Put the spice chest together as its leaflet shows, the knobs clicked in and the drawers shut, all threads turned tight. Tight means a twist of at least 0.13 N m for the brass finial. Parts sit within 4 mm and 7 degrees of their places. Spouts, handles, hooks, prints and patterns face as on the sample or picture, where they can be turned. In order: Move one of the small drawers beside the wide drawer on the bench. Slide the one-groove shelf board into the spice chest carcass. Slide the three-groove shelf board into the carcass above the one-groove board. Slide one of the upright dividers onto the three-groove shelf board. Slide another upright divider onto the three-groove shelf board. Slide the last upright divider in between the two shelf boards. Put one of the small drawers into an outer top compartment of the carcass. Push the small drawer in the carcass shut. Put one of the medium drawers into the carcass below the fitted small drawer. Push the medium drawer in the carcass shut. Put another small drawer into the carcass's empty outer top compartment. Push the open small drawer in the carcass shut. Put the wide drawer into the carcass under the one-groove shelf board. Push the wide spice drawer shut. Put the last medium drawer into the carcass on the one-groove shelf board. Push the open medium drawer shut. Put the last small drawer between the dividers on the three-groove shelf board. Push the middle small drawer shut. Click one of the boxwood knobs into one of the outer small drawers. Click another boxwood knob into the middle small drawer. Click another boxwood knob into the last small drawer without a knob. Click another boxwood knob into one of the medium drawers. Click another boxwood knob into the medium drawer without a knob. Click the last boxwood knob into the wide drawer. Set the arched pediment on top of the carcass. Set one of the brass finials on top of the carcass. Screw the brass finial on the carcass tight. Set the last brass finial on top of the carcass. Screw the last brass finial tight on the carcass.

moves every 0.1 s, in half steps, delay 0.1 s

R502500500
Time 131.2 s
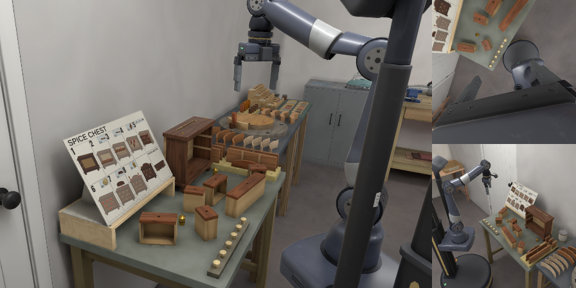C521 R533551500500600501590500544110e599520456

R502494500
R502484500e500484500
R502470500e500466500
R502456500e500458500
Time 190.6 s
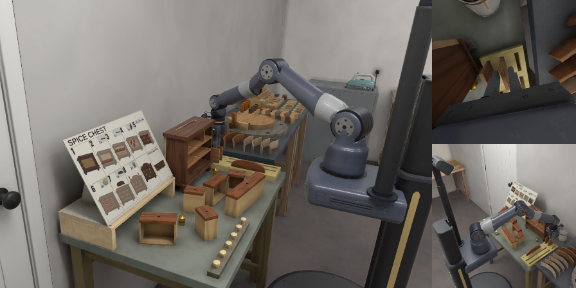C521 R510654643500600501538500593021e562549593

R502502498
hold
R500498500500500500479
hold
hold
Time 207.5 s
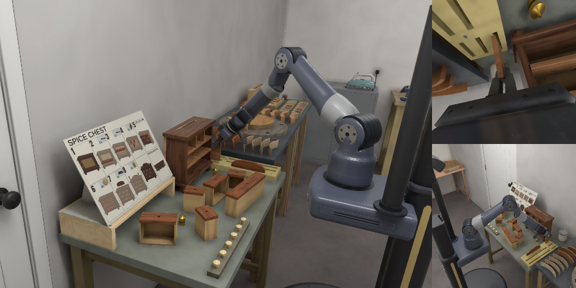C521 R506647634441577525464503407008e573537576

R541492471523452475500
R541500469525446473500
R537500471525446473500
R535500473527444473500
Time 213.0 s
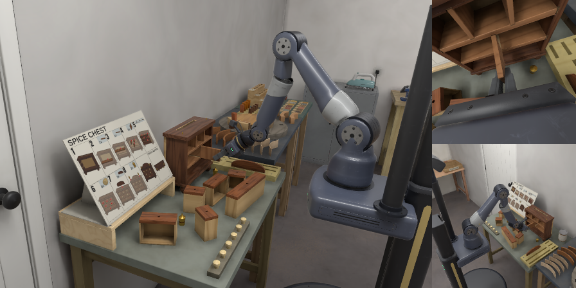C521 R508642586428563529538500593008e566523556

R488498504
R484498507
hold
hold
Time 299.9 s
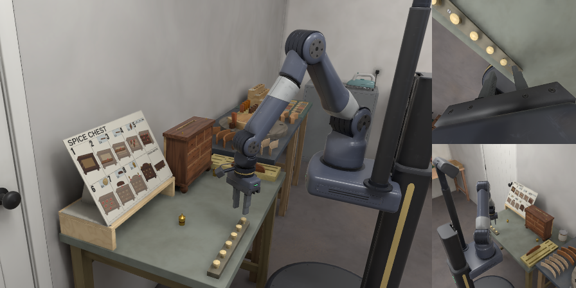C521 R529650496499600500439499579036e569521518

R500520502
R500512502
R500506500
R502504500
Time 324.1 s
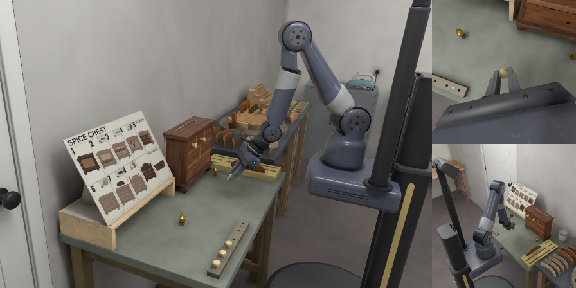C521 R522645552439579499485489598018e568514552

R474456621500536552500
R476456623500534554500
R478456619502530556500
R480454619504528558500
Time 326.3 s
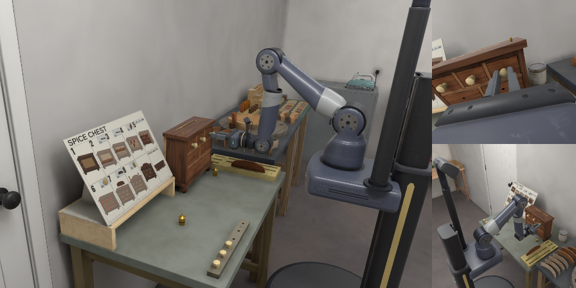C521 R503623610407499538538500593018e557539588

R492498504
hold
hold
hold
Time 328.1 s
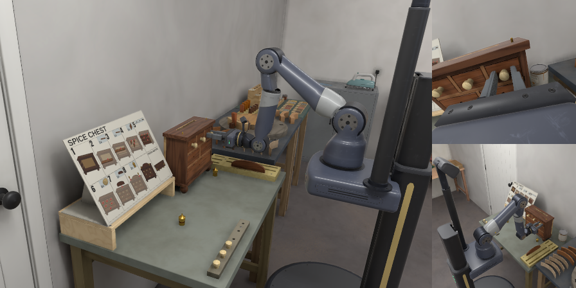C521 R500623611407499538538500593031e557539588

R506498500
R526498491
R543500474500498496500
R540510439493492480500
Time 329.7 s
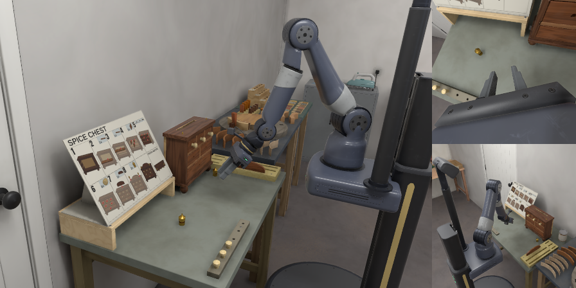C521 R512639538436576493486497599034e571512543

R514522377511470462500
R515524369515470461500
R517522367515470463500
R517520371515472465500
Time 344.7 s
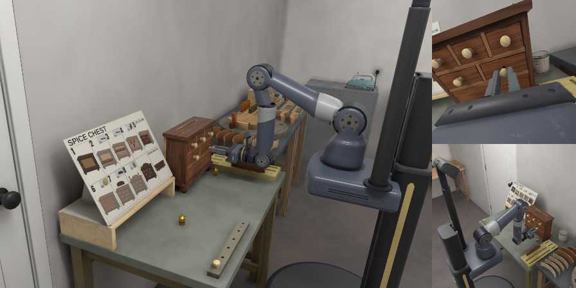C521 R504638604407499537537500593018e549555587

R498500500
hold
hold
hold
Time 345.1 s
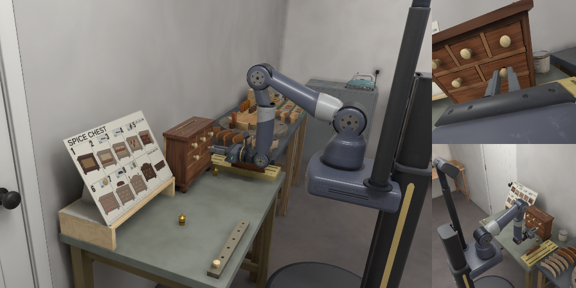C521 R503638605407499537537500593018e549554587

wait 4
R496498500
R492500502498502500500
R490500504
R490498506
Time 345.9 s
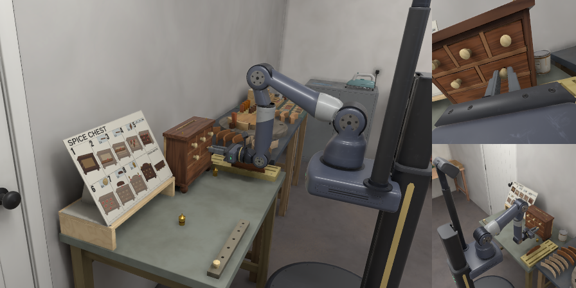C521 R502638605407499538538500593018e549554586

R490498506
R492498504
hold
hold
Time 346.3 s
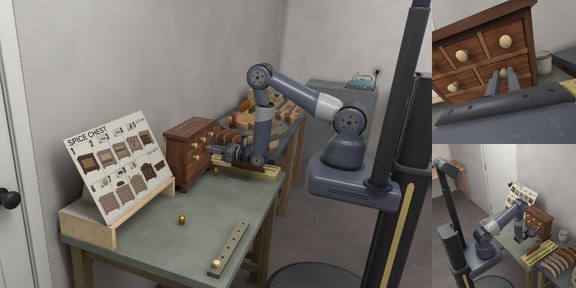C521 R500638606408500538538500592018e549554586

hold
R492498504
R482498509
R476498511
R472498513
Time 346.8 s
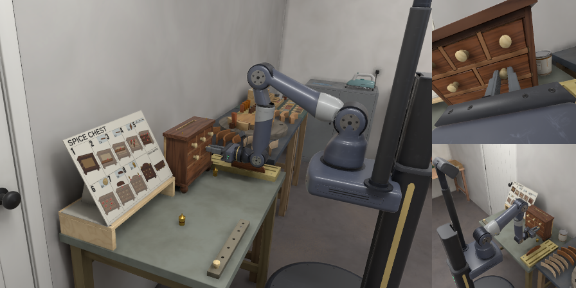C521 R499638606407500538538500593018e549554586

R470498513
hold
hold
R482498507
R492498504500500502513
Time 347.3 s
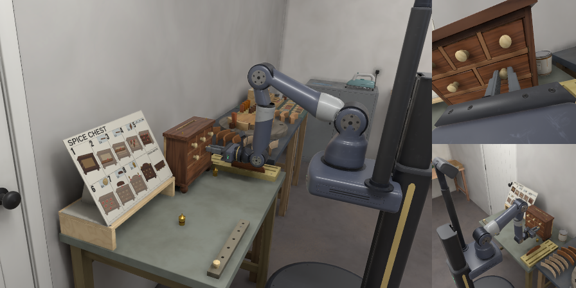C521 R499638606407500538538500593018e549554586

R494498502
hold
hold
hold
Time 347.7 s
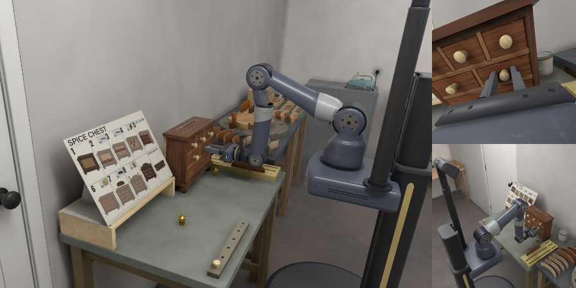C521 R498638606407499538538501593031e548554586

hold
R506498498
R526498489
R543500474500498496500
R538508435491490478500
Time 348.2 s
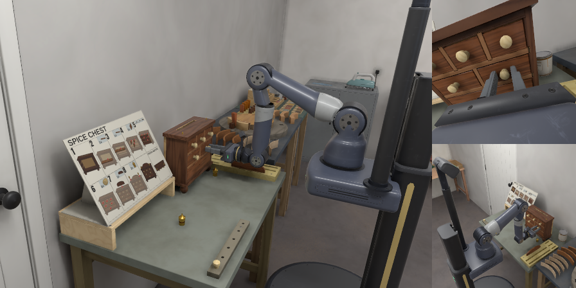C521 R499638606407499538538501593031e549554586

R518512395485480461500
R507514370484474451500
R503514366486472448500
R501514364488470452500
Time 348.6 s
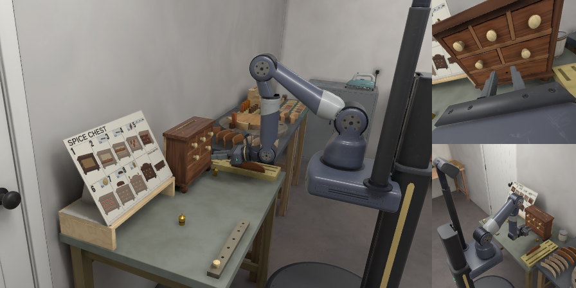C521 R505641585407526525526500597031e550542573

R503512360490468454503
R505512364494470456500
R505510366499470458500
R503510366501468460500
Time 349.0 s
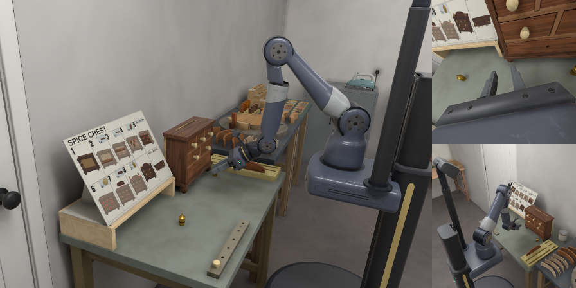C521 R506643559416554505507501600031e557525553

R503510366501468462500
R505508366503470464500
R507508370507470464500
R505508370509470466500
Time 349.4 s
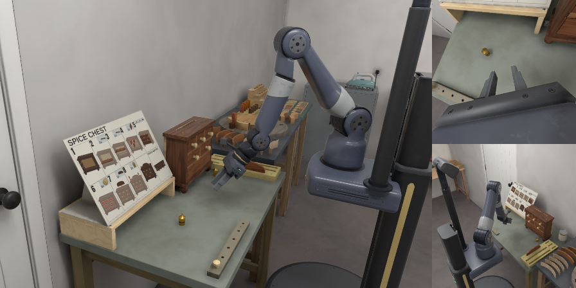C521 R507646525439578488481501598034e565518537

R505508372511472468500
R507506372513474468500
R509504372513474470500
R507506374513476470500
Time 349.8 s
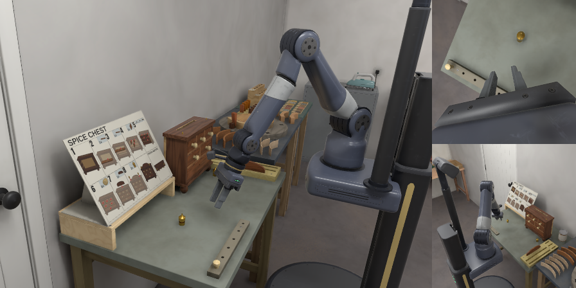C521 R508648497464592485461500592034e567520523

R506506376515478471500
R506504378515480473500
R506504380515482473503
R504510396513486480500
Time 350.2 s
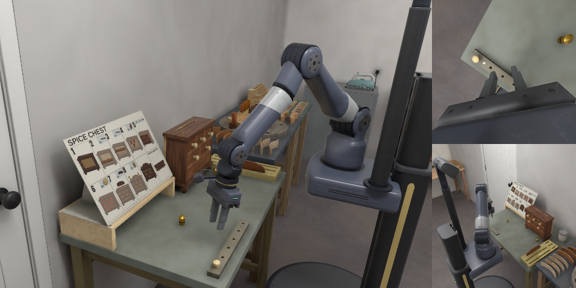C521 R509649469487599492446500584034e566531508

R503516414509488486500
R502522450504494492500
R501526480
R500520496500500500500
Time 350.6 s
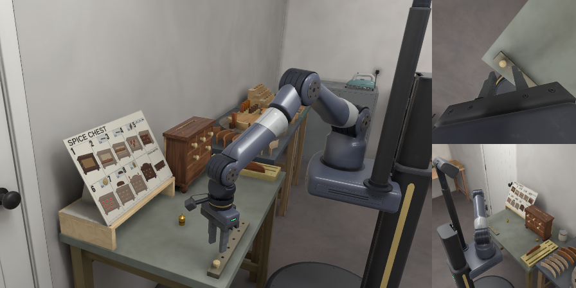C521 R510653450499600500439500579037e564547496

R500508500
R500502502
R502502502
hold
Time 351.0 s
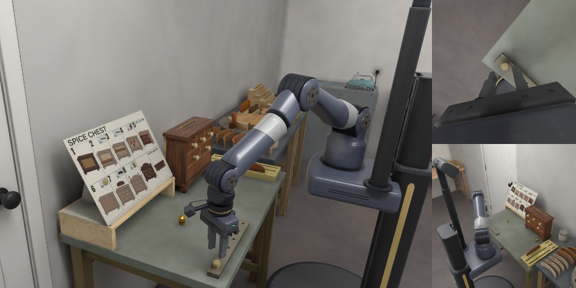C521 R510656449499600500439500579037e564550495

hold
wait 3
R500496502
R500496504
hold
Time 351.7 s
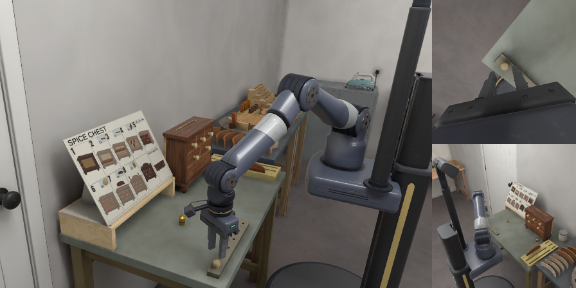C521 R510656449499600500439500579037e564550495

hold
hold
R502516502
R502532502500498500497
R502540502
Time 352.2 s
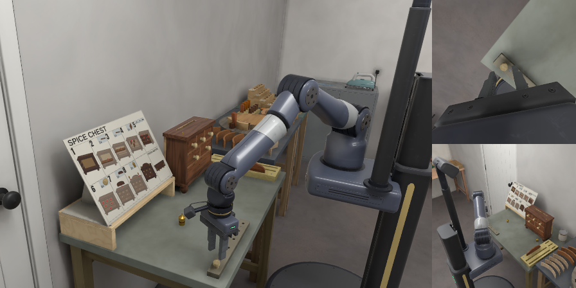C521 R510659450499600500439500579036e563550495

R502538502498500500500
R500530502
R500522502
hold
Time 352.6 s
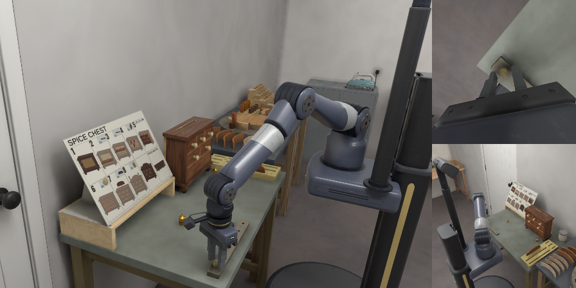C521 R510666450500600499439500579034e562556494

hold
R502498502500500500475
hold
hold
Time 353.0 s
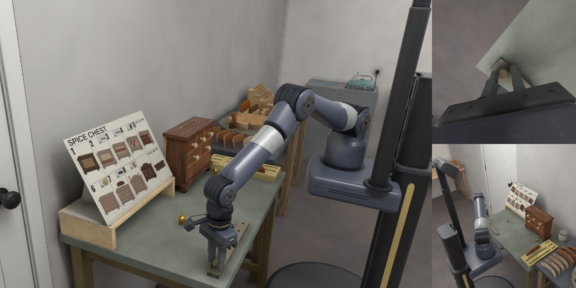C521 R510667450500600499439500579029e561557494

hold
hold
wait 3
R502486500
R502472502
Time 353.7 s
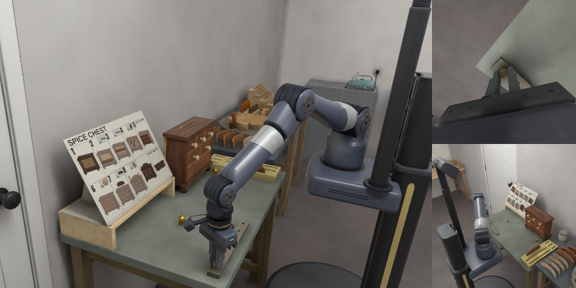C521 R510667450500600499439500579018e561557494

R500464514498506502500
R499464534494516504500
R498476568488534510500
R498490598483550515500
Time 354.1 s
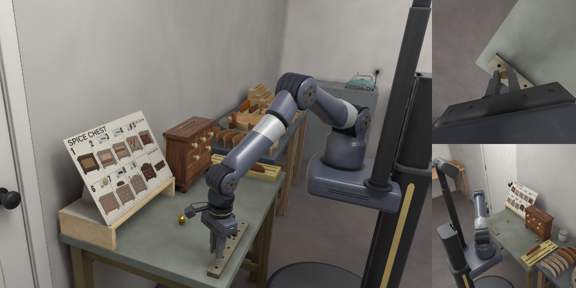C521 R509660455497600496446502584018e562549497

R496498614477558519500
R494498616477558523500
R494498622479552527500
R495498626481542529500
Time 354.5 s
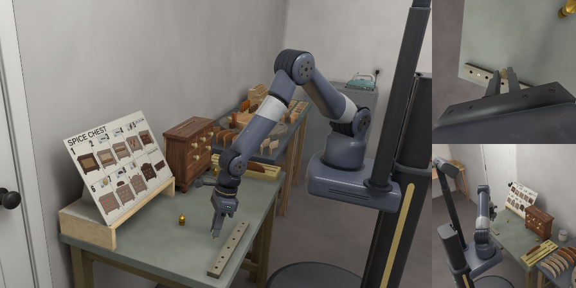C521 R508660480477596484484512598018e562534511

R493496626485534533500
R493496628489530534500
R494496624489528534500
R492496624489532534500
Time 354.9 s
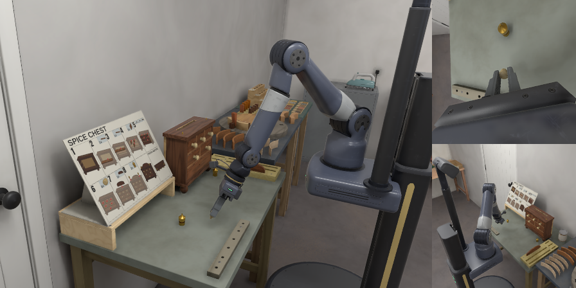C521 R506659507451586483505522597018e560528524

R492494618485542535500
R492494614481548533500
R494494614477550533500
R496494614477550535500
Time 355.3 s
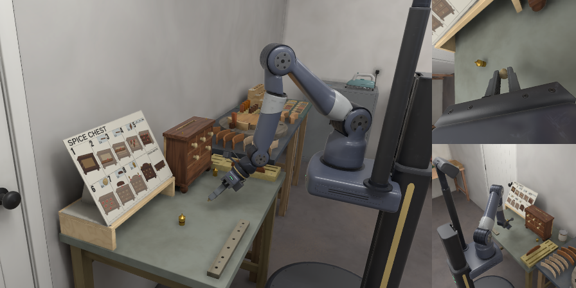C521 R505658529431571490525536590018e553532536

R496492612479548537500
R494492612479546541500
R496490614482544545500
R498488612484540549500
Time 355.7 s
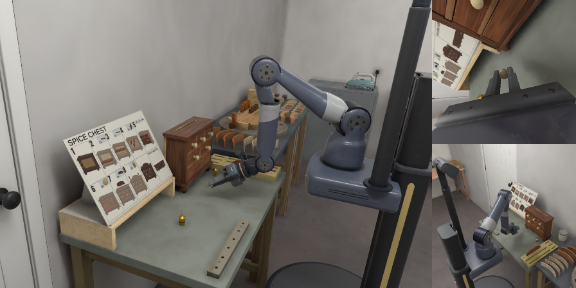C521 R503657558412546511541563566018e546543549

R498488608486536553500
R498488604490532552500
R491488590494524548500
R485490573495518540500
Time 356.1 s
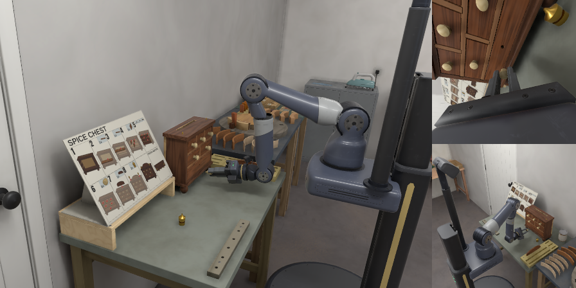C521 R502654581406514531528582549018e540562564

R482494547497510526500
R481496525
R484496511500502502500
R492498504
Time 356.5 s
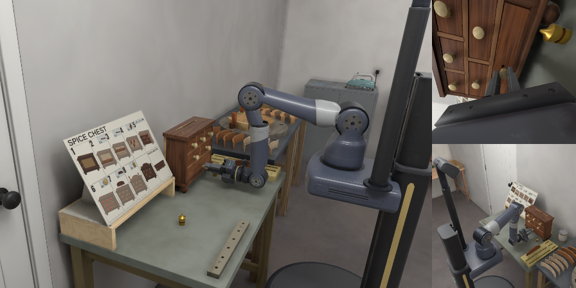C521 R498654589407499537518587546018e540570571

hold
R500498502
R500498502
R500498500
